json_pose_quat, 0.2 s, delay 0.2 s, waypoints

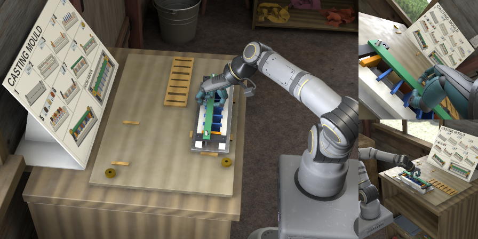R 391 -88 56, 8 0 -100, 100 -1 8, 7, tips 15 25 90, 16 51 91, 6 38 53. Base. Camera 348 1082 1112, 8 -72 -69, -99 -10 -1
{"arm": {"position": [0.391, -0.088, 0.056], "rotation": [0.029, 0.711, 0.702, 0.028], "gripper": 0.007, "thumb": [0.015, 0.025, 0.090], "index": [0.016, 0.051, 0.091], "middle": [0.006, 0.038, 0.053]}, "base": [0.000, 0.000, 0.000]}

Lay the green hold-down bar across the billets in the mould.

{"arm": {"position": [0.392, -0.088, 0.063], "gripper": 0.010, "thumb": [0.015, 0.023, 0.090], "index": [0.015, 0.054, 0.092]}, "base": [0.000, 0.000, 0.001]}
